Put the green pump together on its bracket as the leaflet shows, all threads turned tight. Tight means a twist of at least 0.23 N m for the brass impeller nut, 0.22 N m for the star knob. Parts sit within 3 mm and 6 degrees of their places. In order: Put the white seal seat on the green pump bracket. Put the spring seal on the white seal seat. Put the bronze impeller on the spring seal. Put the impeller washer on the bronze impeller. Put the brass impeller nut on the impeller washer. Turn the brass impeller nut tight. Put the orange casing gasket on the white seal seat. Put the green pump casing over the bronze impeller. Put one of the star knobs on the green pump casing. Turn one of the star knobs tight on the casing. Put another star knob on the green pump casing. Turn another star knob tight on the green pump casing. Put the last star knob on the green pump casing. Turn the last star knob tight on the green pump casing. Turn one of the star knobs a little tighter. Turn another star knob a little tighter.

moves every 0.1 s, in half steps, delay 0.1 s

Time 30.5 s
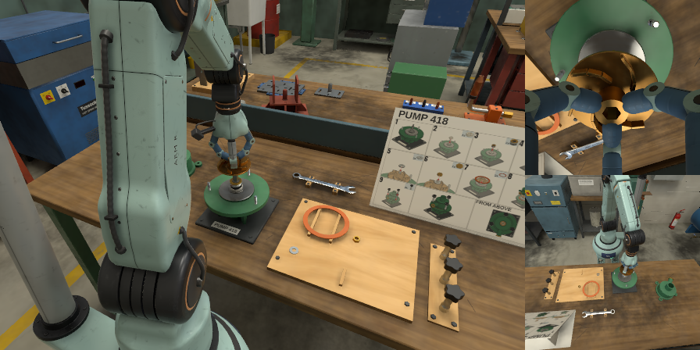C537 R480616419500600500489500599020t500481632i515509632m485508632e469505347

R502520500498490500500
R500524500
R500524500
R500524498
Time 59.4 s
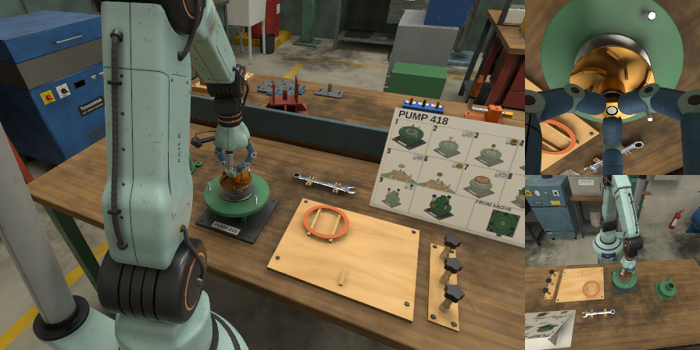C537 R480624419500600500522500597012t500485632i512507632m488507633e470507351

R500500500500610502500
R500500500500610500500
R500500500500610500500
R500500500500610500500
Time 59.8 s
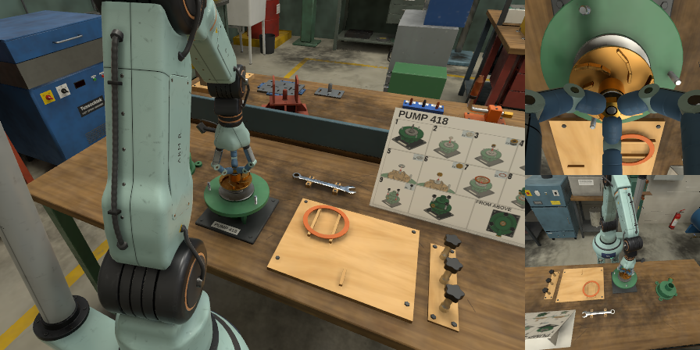C537 R480624419500600500587500549012t500485632i512507631m488506633e470507352

R500500500500610500500
R500500500500610500500
R500500500502612500500
R500500500500610500500
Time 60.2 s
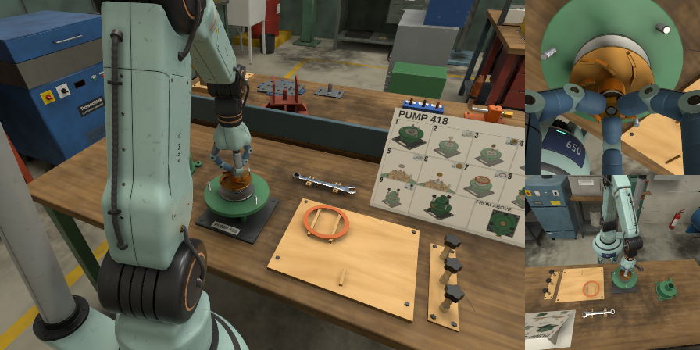C537 R480624419500600500595500469012t500485632i512507631m488506633e470507351

R500500500500608500500
R500500500500608500500i494498497
R500500500500602500500
R500500500500566500500
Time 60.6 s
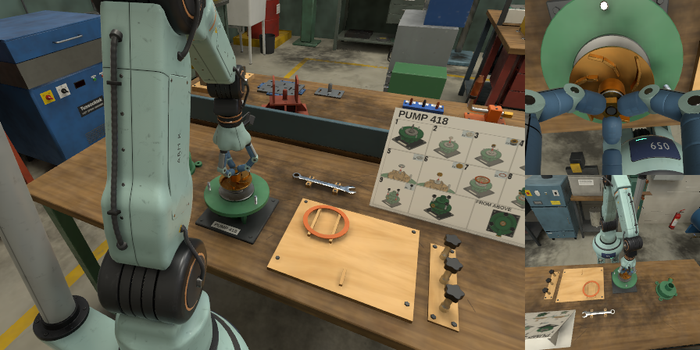C537 R480624419500600500541500409012t500485632i512507631m488506633e470507351

R500500500500524500500
Rt500503498i496498498m506495495
Ri497499499m505496496
Rt500502499i498499499m504497497
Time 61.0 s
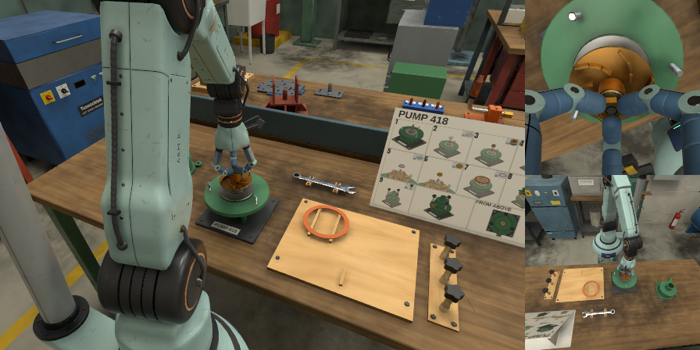C537 R480624419500600500512500401012t500485632i511507631m488506633e470507351

R500500502500496500500t500501500i499500500m502499499
R500500502500488500500t500499500i501500500m499501500
R500500500500466500500t500497500i503501500m498501500
R500500500500440500500t500495500i504502500m496502500
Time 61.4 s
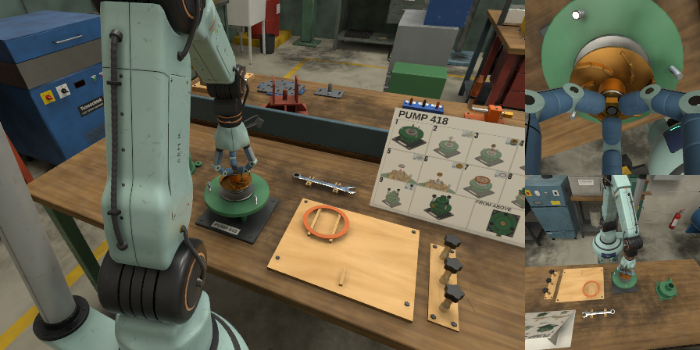C537 R480624419500600500520500402015t500484632i512508632m486507634e470507351

R500500500500414500500t500494500i505503500m494504499
R500500500500398500500t500497500m496503499
R500500500500392500500
R500500500498390500500i501500501
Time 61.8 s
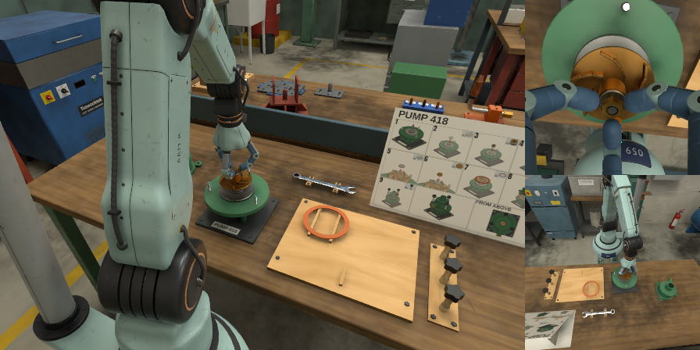C537 R480624419500600500576500435026t500478632i517510632m481510633e470507351

R500500500498388500500
R500500500500388500500
R500500500500388500500
R500500500500390500500
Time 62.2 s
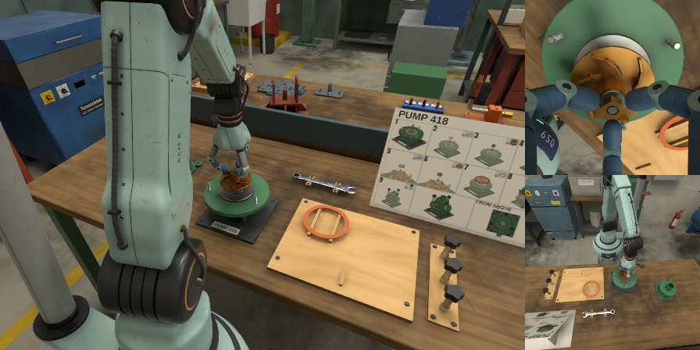C537 R480624419500600500600500505026t500479632i518510633m481511633e470507351

R500500502500390500500m501500500
R500500500500390500500
R500500500500390500500
R500500500500388500500
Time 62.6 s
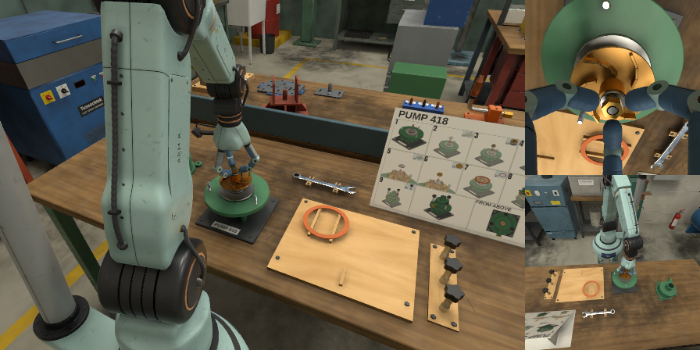C537 R480624419500600500555500583026t500479632i518510633m482511633e470507351

R500500500500388500500
R500500500500390500500
R500500500500388500500
R500500500498390500500
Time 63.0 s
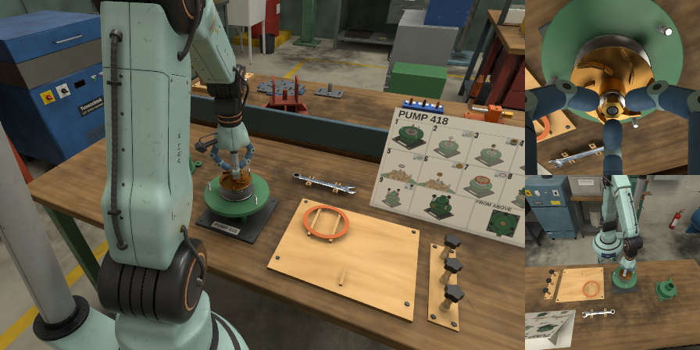C537 R480624419500600500473500596026t500479632i518510633m482511633e470507351

R500500500498390498500
R500500500500390500500
R500500500500388500500
R500500500500390500500
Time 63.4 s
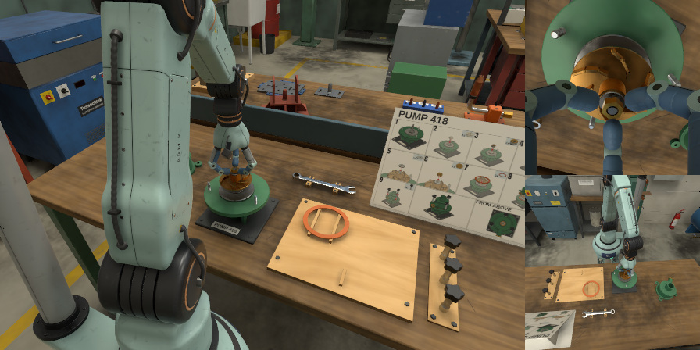C537 R480624419500600500410500544026t500479632i518510633m482511633e470507351

R500500500500390500500
R500500500500390500500
R500500500500390500500
R500500500500398500500
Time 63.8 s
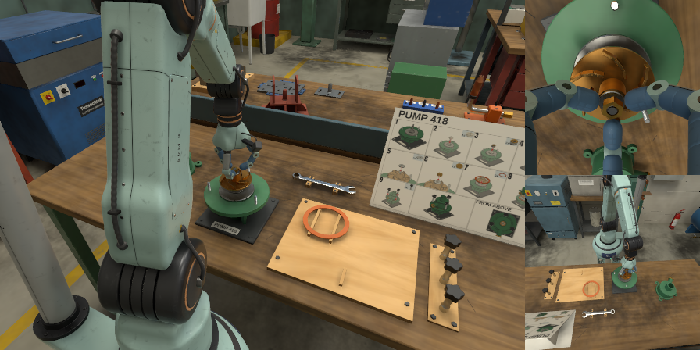C537 R480624419500600500407500463026t500479632i518510633m482511633e470507351

R500500500500434500500
hold
hold
R500500500500500500500
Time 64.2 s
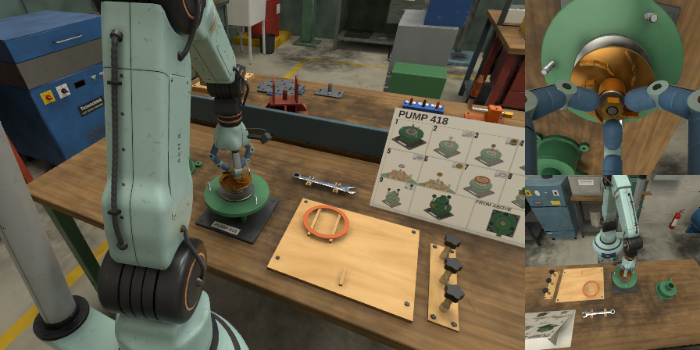C537 R480624419500600500429500429026t500479632i518510633m482511633e470507351

hold
Rt500506500i495497500m505497500
R500500500500502500500t500501500i499499499m501499499
R500500500500504500500t500502499i496498498m504498498
R500500500500506500500t500504500i495497500m504497500
R500500500500510500500t500504501i496498501m503498501
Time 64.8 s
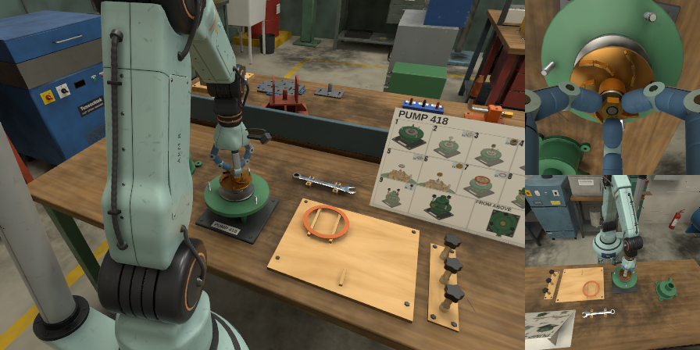C537 R480624419500600500428500431019t500481632i515508632m485509631e470507351

R500500500500532500500t500504501i497498501m503498501
R500502500500558500500t500499500i499500499m501500500
R500502500500584500500t500501498i496498497m503498497
R500502500500602500500t500503497i493497495m506496495
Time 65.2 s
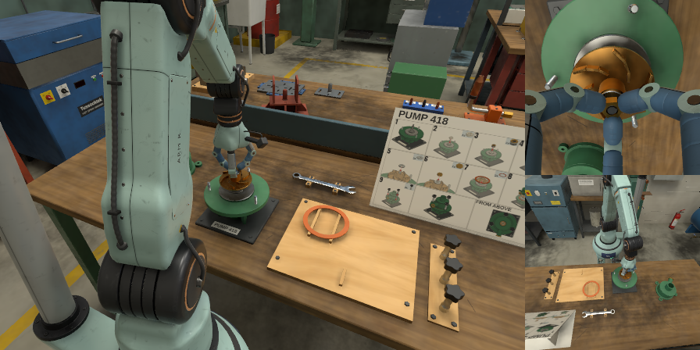C537 R480624419500600500410500457014t500484633i513507633m487508633e470507351

R500500502500610500500t500505497i492497495m506495495
R500500502500612500500
R502500502500610500500i493497496
R502500502500612500500
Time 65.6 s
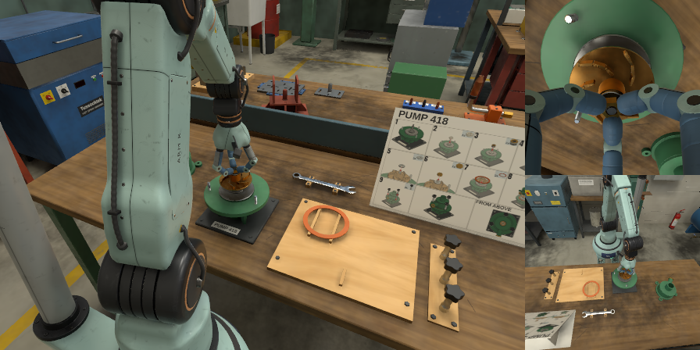C537 R480624419500600500407500538012t500485632i512507632m488507632e470507351

R502500500500612500500
R502500500502610500500
R502500500502612500500
R502500500500610502500
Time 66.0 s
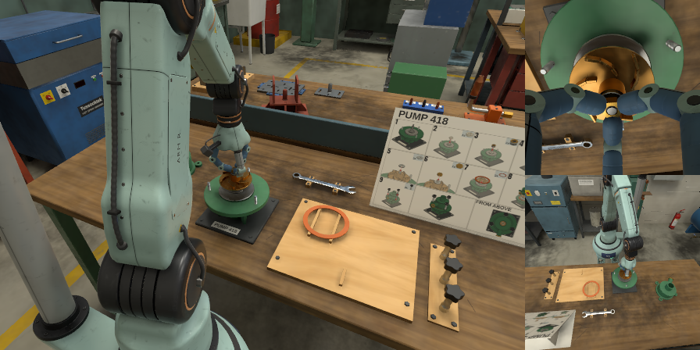C537 R480624419500600500458500591012t500485632i512507632m488507632e470507351

R502500500500610502500
R502500500500612500500
R502500500500612500500
R502500500500610500500
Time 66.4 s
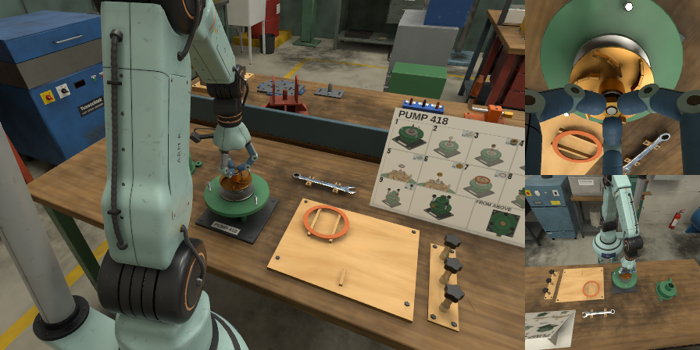C537 R480624419500600500540500592012t500485632i512507632m488507632e470507351

R502500500500610500500
R502500498502610500500
R500500498502610500500
R500502498500608502500
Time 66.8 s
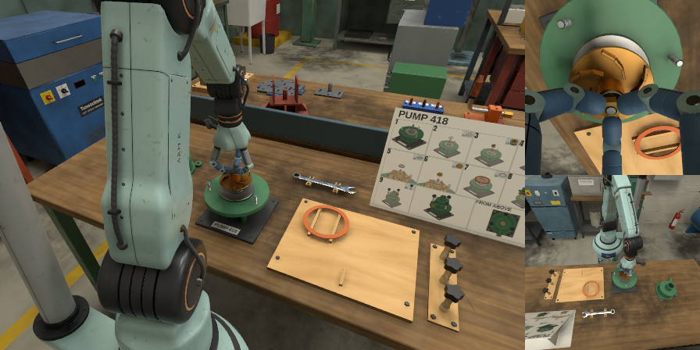C537 R480624419501600500598499521012t500485632i512506632m488507632e470507351

R500502498500612502500
R500500500500610500500
R500500500500610500500
R500502500500608500500
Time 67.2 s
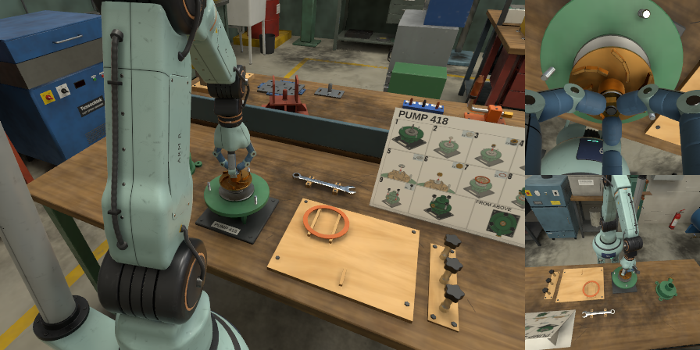C537 R480624419500600500581500441012t500485632i511507632m488507632e470507351

R500502500500612500500
R498500500500604500500
R500500500500564500500
R500502500500522500500
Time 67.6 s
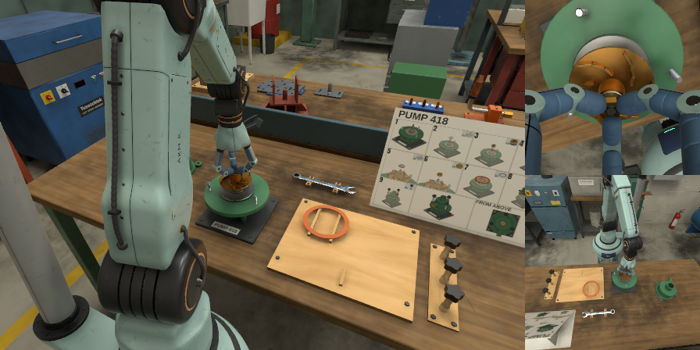C537 R480624419500600500516500401012t500485632i511507632m487507632e470507351

hold
hold
R500500500500496500500t500503498i496497497m505498498
R498500502500488500500t500501499i498499499m502499499
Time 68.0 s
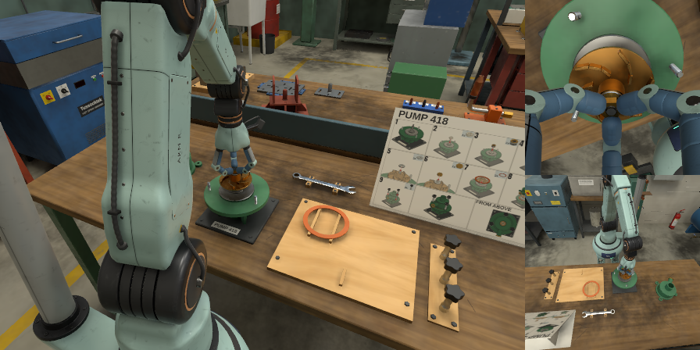C537 R480624419500600500513500401012t500485632i511507632m487507631e470507351

R498502502500466500500t500499500i501501500m499501500
R500502500500440498500t500496500i503501500m497502500
R500500500500416498500t500494501i504502500m496503500
R500500500500400500500t500496500
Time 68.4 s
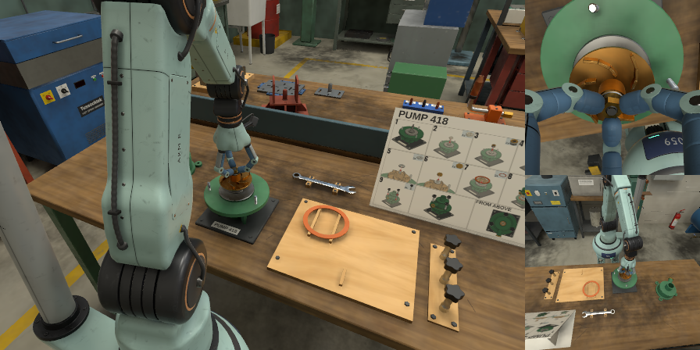C537 R480624419501600500546500411017t500483632i513508632m485508632e470507351

R500500500500394500500m498501500
R500500500500392500500i502501500
R500500500498388500500i502501500m499501501
R500500500498388500500t500500501
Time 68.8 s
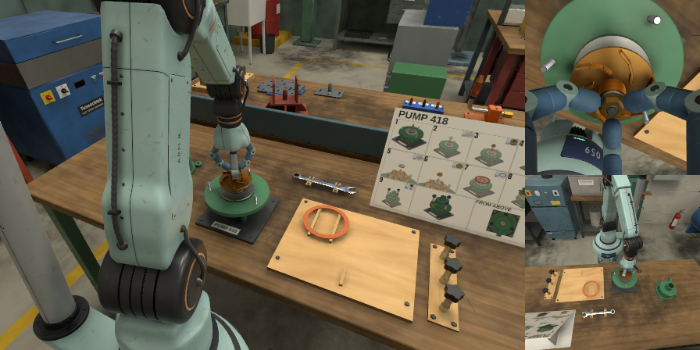C537 R480624419500600500592500462023t500480632i516510633m483509632e470507351

R500500500500390500500
R500500500500392500500t500500501i501500500
R500500500500390500500
R500500500500390500500m499500500
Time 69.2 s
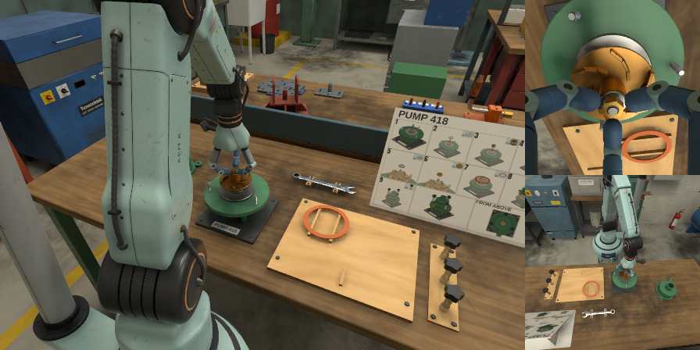C537 R480624419500600500585500553025t500479633i518510633m483510633e470507351

R500500500500392500500
R500500500500392500500
R500500500498390500500
R500500500498390500500
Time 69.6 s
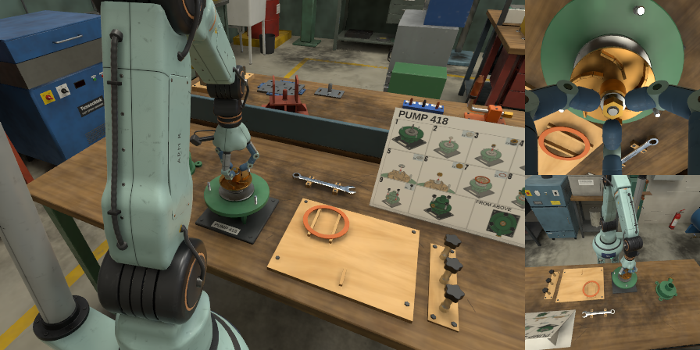C537 R480624419500600500527500596025t500479633i518510633m482510633e470507351

R500500500500390500500
R500500500500390500500
R500500500500392500500
R500500502500390500500
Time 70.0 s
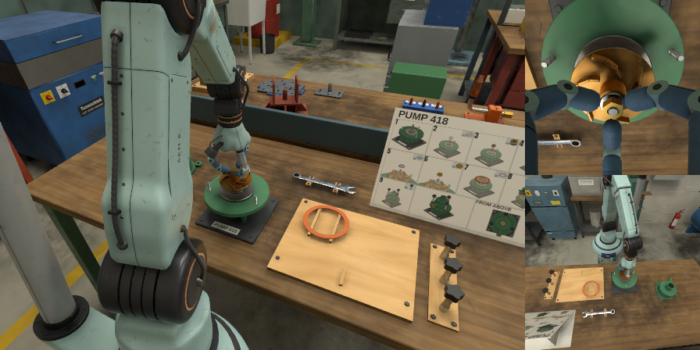C537 R480624419500600500447500585025t500479633i518510633m482510633e470507351

R500500500500392500500
R500500500500390498500
R500500500500390498500
R500500500500390500500
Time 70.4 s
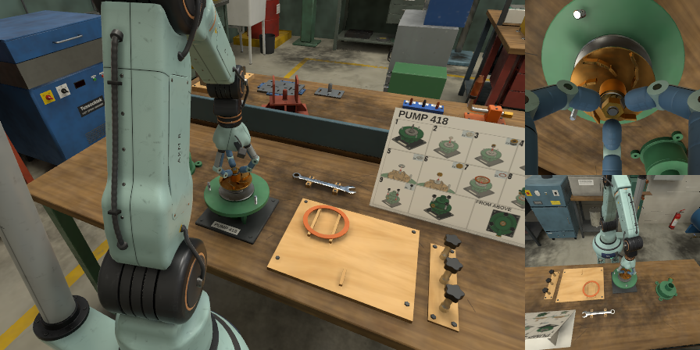C537 R480624419501600500400501507025t500479633i518510633m482510633e470507351

R500500500500390500500
R500500500500396500500
R500500500498434500500
hold
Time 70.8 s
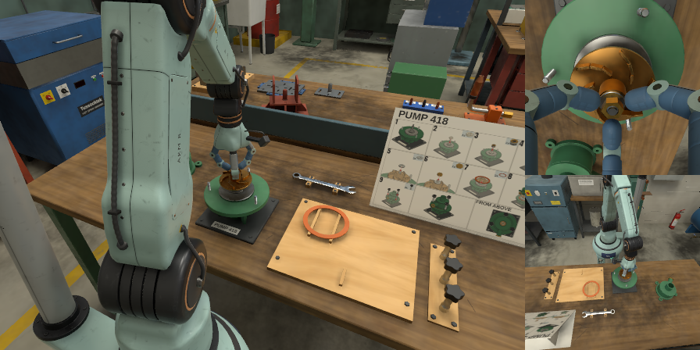C537 R480624419500600500424500435025t500479633i518510633m482510633e470507351

R500500500500498500500
hold
Rt500505500i495497500m505497500
R500500500502502500500i491495500m509495500
R498500500502504500500t500505500i496498500m505498500
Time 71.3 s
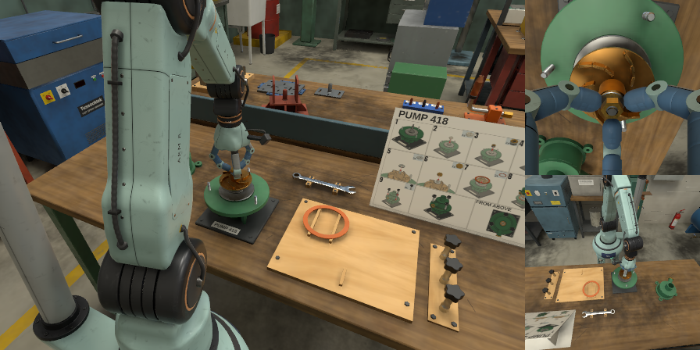C537 R480624419500600500426500433021t500482633i516509633m484509633e470507352

R498500500500504500500t500504500i495497500m505498500
R500500500500510500500t500500499i498499499m502499499
R500502500500532500500t500501498i495497497m505498497
R500502500500558500500t500503496i492496494m507496494
